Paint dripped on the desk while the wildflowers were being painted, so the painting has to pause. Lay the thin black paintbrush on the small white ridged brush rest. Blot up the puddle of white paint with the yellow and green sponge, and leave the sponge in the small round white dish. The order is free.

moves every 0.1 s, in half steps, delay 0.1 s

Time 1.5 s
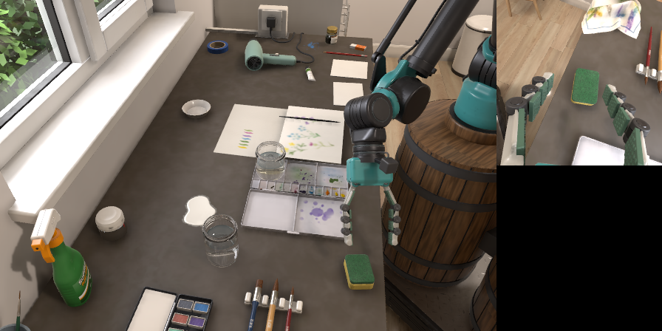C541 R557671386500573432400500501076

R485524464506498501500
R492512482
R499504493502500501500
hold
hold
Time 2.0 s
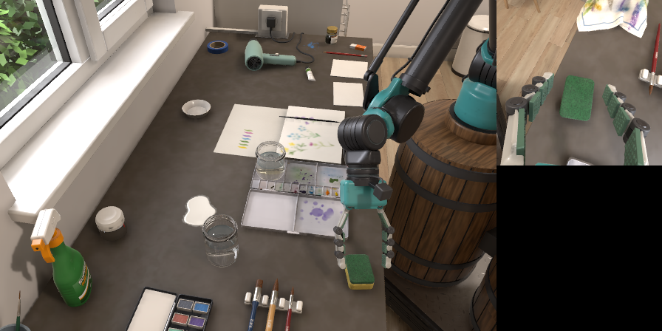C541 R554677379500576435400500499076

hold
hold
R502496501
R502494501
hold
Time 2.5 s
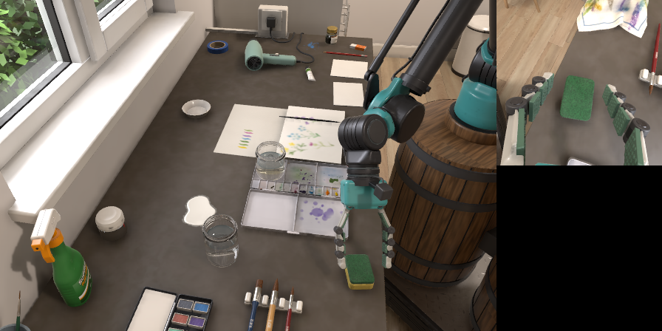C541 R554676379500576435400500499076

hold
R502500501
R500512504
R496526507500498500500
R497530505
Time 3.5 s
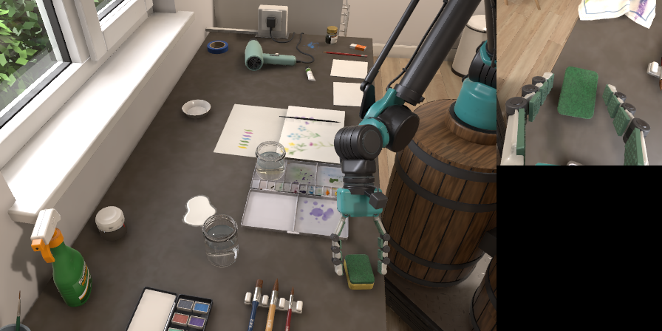C541 R554683380501576435400500499076

R502496501500500500460
R502498501500500500460
R502498501500500500460
R500498500500500500467
hold
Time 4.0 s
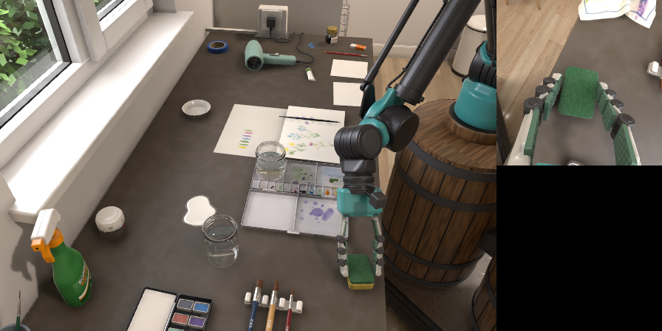C541 R554683380501576435400500499053

hold
R502498501
hold
hold
R499478502
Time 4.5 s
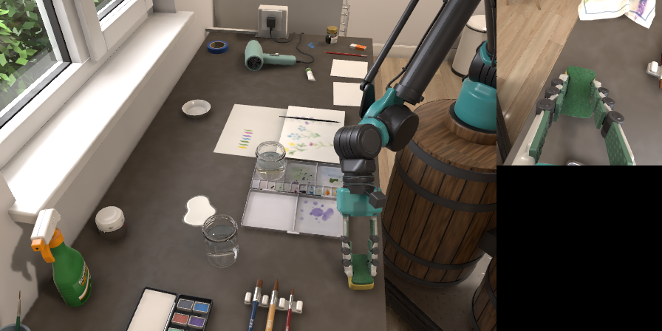C541 R554683380501576435400500499034

R493456508500504500500
R468448528498520499500
R441452552496534498500
R421458568495542497500
R410462576496546500500
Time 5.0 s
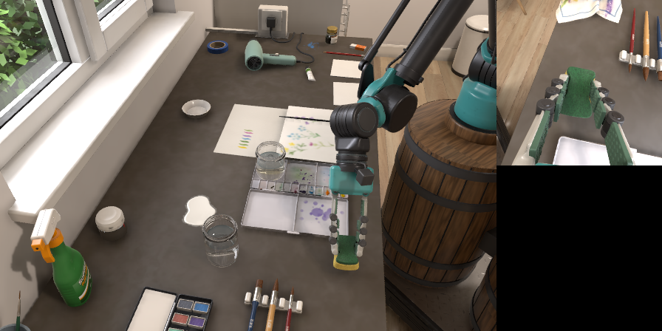C541 R545673388491576435401502516034

R404468582496548500500
R403472584496548503500
R403480584498548504500
R404488582498544504500
R412496577499540506500
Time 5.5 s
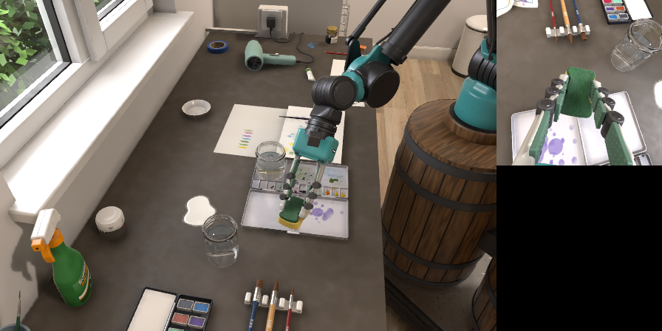C541 R521666408467573441415503552034

R425504566501534507500
R447510546502524505500
R465510531501516503500
R485506515501508503500
hold
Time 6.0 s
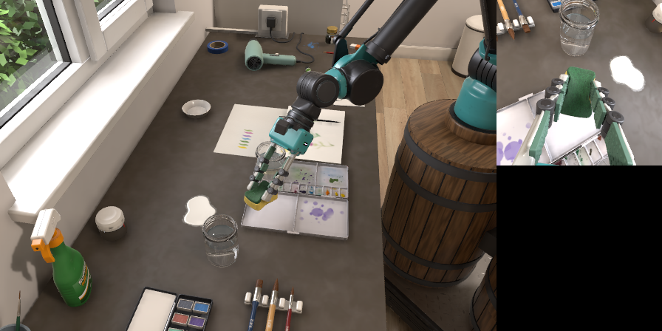C541 R503668424450572452431501573034

R502498501
hold
R497496501
R482498504498496499500
R460502510496490498500
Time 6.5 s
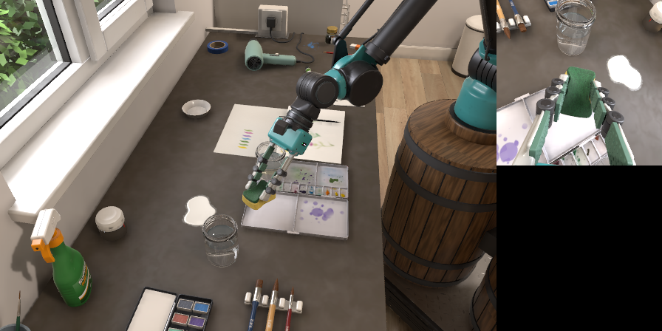C541 R503668424449571452432500573034

R432508520497480496500
R411516524499472497500
R401524526500464500500
R407530524501460503500
R427532521500464504500
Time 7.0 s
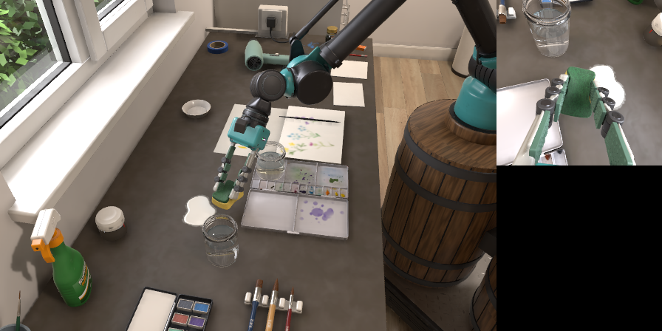C541 R481673430464572441416502554034

R451530514500472504500
R475528509501486503500
R490528501
R499526502
R503524499
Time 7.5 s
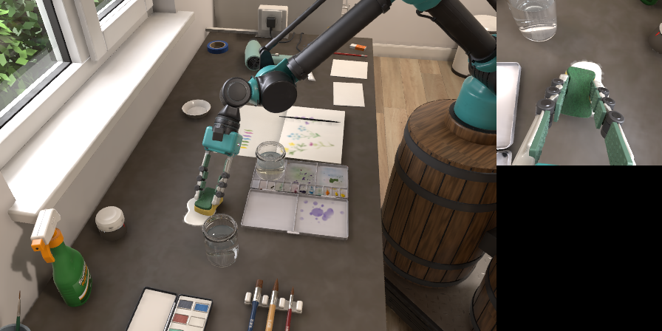C541 R471682432473572436408500539034

R501514494
R501506489
R506502497
R511502506
R507500513
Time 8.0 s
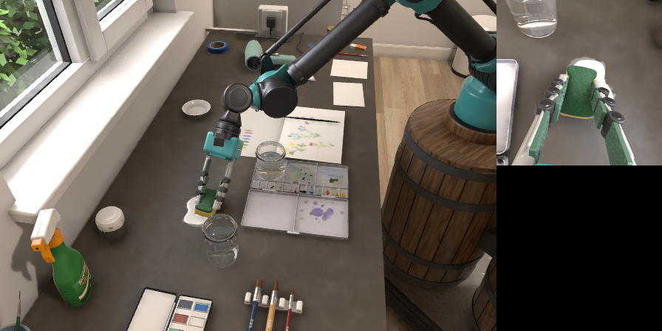C541 R472685432472571436408500540034

R501500514
R495500509
R491500500
R491500491
R496498486
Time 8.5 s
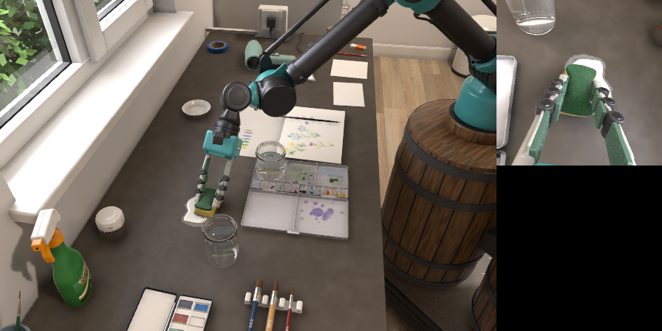C541 R471685433473571435408500539034

R501484489
R504470489
R501472469
R496484450
R494500453
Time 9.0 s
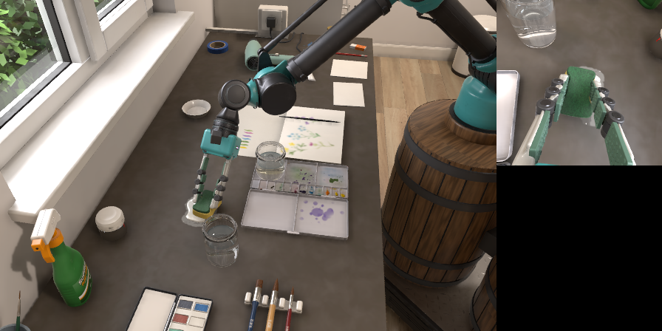C541 R470681427473572436408500539034

R497510473
R500516488
R499518497
R497512501
R494506499
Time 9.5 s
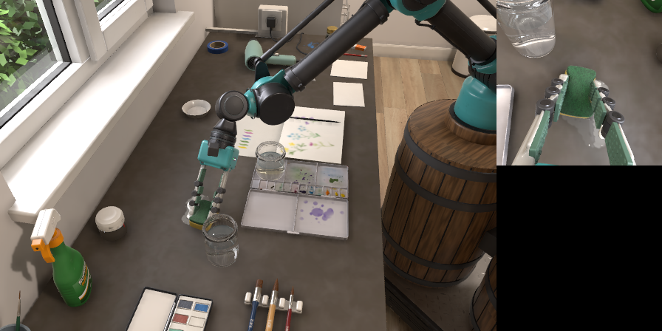C541 R469684422473572436408500540034

R497502494
R503502490
R510502494
R512500502
R510500510
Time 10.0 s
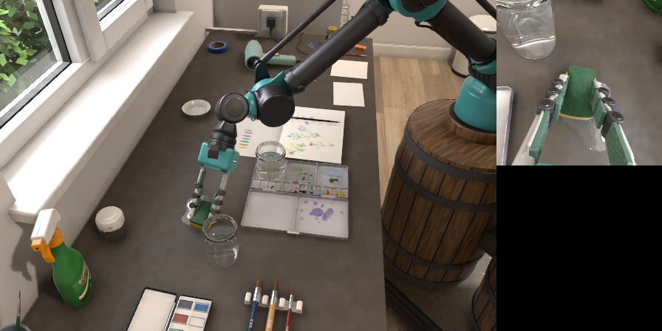C541 R469685421472571436408500540034

R506500515
R499500511
R493498505
R491484500
R490470497
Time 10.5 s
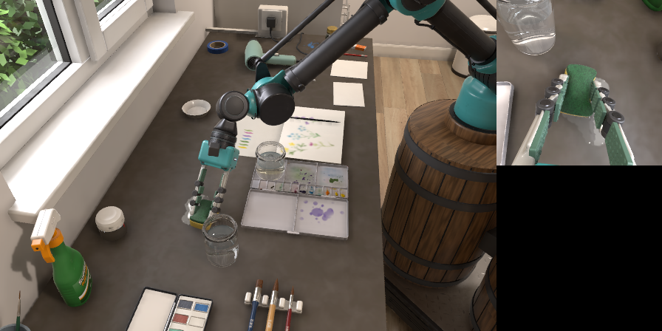C541 R469685423472571436408500539034

R475472504
R459484512
R463500514
R477510508
R491516504499500502500
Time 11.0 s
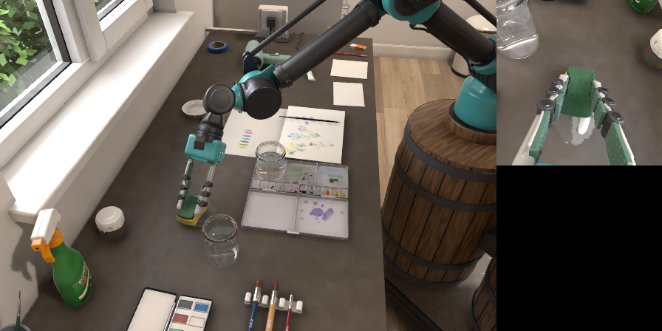C541 R462681425473572436408500539034

R499518502
R502512501
hold
hold
hold
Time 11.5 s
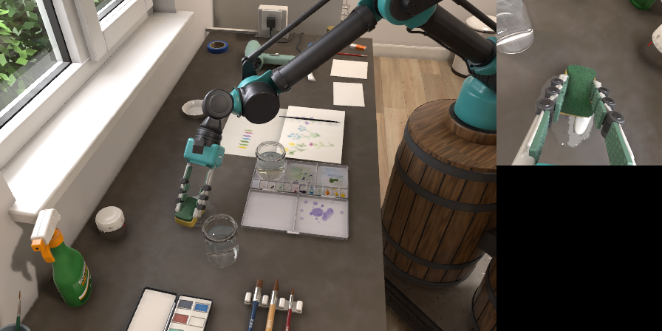C541 R460685425472571435408500539034

hold
R503500506
R501502510
R498502504
R494500494
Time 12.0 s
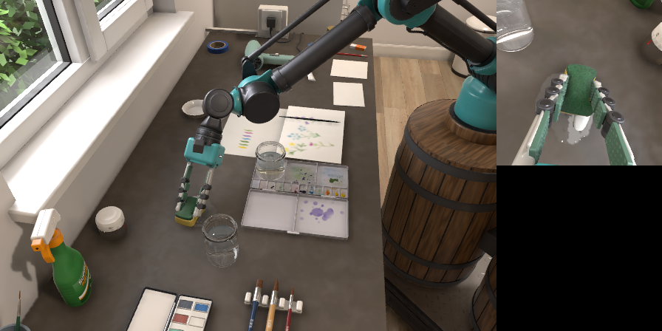C541 R460685426472571435408500539034

R496500486
R502500485
R509500491
R513500501
R511500509
